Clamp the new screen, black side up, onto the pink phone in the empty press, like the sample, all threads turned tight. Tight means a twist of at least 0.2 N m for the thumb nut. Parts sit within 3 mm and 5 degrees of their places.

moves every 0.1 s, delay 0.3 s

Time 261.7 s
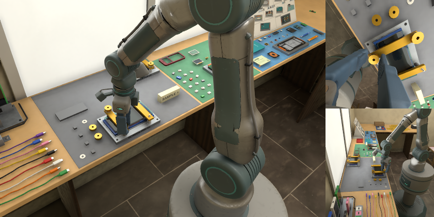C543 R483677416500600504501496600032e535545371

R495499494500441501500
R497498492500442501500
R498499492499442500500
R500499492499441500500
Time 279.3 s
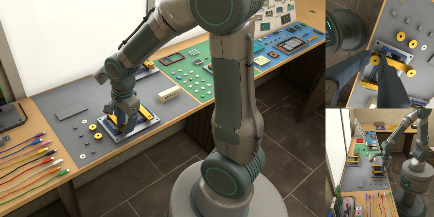C543 R481678414497600504437495578023e535545371

R506497501501542499510
R504497501501524499508
R502497501501508500500
hold
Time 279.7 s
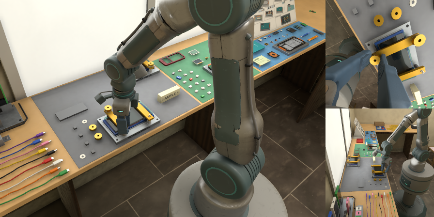C543 R483678415501600505513495599023e535545371

R501500500500497500500
R499500501500482499500
R496499502500466500500
R494498500500453500500
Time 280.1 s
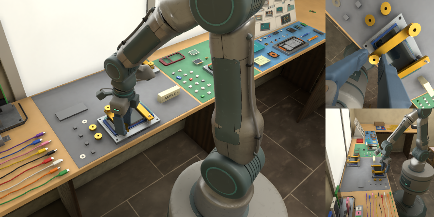C543 R483677416502600506527494596031e535545371

R493498498500445500500
R493499496500441501500
R494499495500441501500
R496499493500441501500
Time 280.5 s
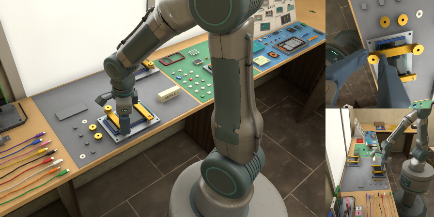C543 R481677416499600506472494596031e535545371

R496499492500441501500
R498499491500441500500
R500499491500441500500
R502499491499441500500
